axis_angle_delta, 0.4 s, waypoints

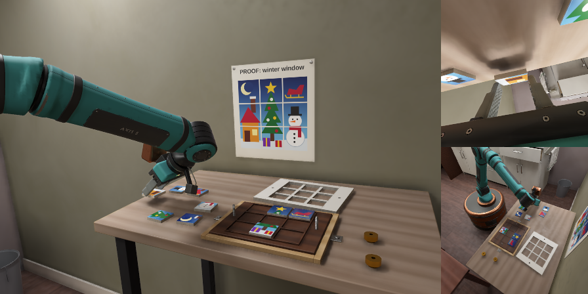R 811 -169 39, 12 75 -65, -99 17 1, 47. Camera 93 -699 326, 90 39 -20, 39 -92 -6

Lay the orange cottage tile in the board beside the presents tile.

position: -1.1 -2.6 4.0; rotation: -0.11 0.04 -0.99 15.3; gripper: 4.1
